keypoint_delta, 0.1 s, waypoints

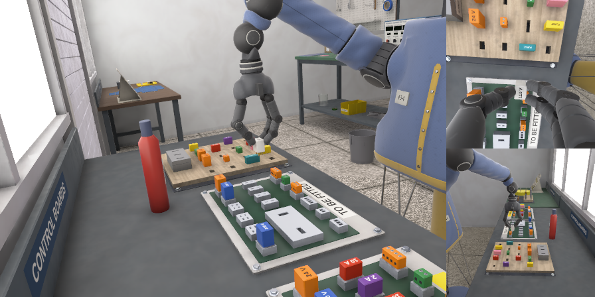R 68 266 918, 1 100 1, 95 -2 31, 17, tips 0 -20 176, 15 19 178, -15 19 178. Base. Camera 1330, -3 30 95, 99 11 0

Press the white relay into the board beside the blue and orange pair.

R460500395512500503483501494t500526488i500478491m500479491 B500501500
